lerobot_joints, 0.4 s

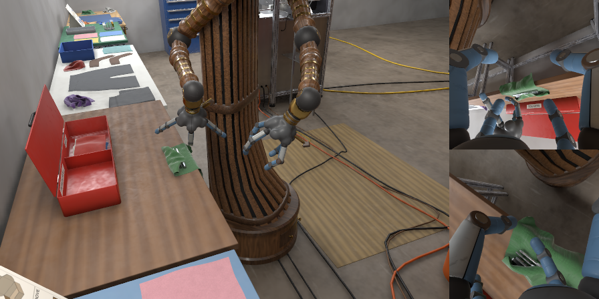R joints 9 -55 45 123 35 -107 14, -104 -434 909, -33 32 -89, 42 -80 -44, 40, tips 0 -30 179, 144 0 159, 0 30 179, -146 0 157. L joints -52 48 -39 37 64 -83 -144, 241 -475 932, -56 -12 -82, 71 -58 -40, 119, tips 0 70 179, 70 0 179, 0 -69 179, -69 0 179. Torso joints 569. Base. Camera 654 -1505 1599, -42 75 -51, 88 47 -3
{"right_j1.pos": 9.1, "right_j2.pos": -55.4, "right_j3.pos": 45.0, "right_j4.pos": 122.9, "right_j5.pos": 35.3, "right_j6.pos": -106.6, "right_j7.pos": 14.2, "right_grip.pos": 20, "right_thumb_x.pos": 0.0, "right_thumb_y.pos": -29.6, "right_thumb_z.pos": 178.8, "right_index_x.pos": 144.0, "right_index_y.pos": -0.2, "right_index_z.pos": 159.5, "right_middle_x.pos": -0.1, "right_middle_y.pos": 30.0, "right_middle_z.pos": 178.5, "right_ring_x.pos": -146.0, "right_ring_y.pos": 0.2, "right_ring_z.pos": 157.4, "left_j1.pos": -52.4, "left_j2.pos": 48.4, "left_j3.pos": -39.0, "left_j4.pos": 37.1, "left_j5.pos": 63.7, "left_j6.pos": -83.2, "left_j7.pos": -143.6, "left_grip.pos": 61, "left_thumb_x.pos": 0.0, "left_thumb_y.pos": 69.6, "left_thumb_z.pos": 178.7, "left_index_x.pos": 69.6, "left_index_y.pos": 0.1, "left_index_z.pos": 178.5, "left_middle_x.pos": 0.0, "left_middle_y.pos": -69.4, "left_middle_z.pos": 178.6, "left_ring_x.pos": -69.2, "left_ring_y.pos": 0.0, "left_ring_z.pos": 178.6, "t1.pos": 569.1, "forward.pos": 0.0, "left.pos": 0.0, "turn_left.pos": 0.0}

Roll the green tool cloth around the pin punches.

{"right_j1.pos": 9.1, "right_j2.pos": -55.2, "right_j3.pos": 44.8, "right_j4.pos": 122.6, "right_j5.pos": 35.1, "right_j6.pos": -106.4, "right_j7.pos": 14.1, "right_grip.pos": 20, "right_thumb_x.pos": 0.0, "right_thumb_y.pos": -29.7, "right_thumb_z.pos": 178.8, "right_index_x.pos": 146.5, "right_index_y.pos": -0.2, "right_index_z.pos": 157.0, "right_middle_x.pos": -0.1, "right_middle_y.pos": 30.2, "right_middle_z.pos": 178.5, "right_ring_x.pos": -145.2, "right_ring_y.pos": 0.2, "right_ring_z.pos": 157.7, "left_j1.pos": -55.7, "left_j2.pos": 50.4, "left_j3.pos": -37.8, "left_j4.pos": 27.5, "left_j5.pos": 64.8, "left_j6.pos": -79.2, "left_j7.pos": -149.0, "left_grip.pos": 61, "left_thumb_x.pos": 0.0, "left_thumb_y.pos": 69.2, "left_thumb_z.pos": 178.8, "left_index_x.pos": 69.2, "left_index_y.pos": 0.1, "left_index_z.pos": 178.6, "left_middle_x.pos": 0.0, "left_middle_y.pos": -69.8, "left_middle_z.pos": 178.6, "left_ring_x.pos": -68.9, "left_ring_y.pos": 0.0, "left_ring_z.pos": 178.6, "t1.pos": 599.6, "forward.pos": 0.1, "left.pos": -0.1, "turn_left.pos": 0.0}
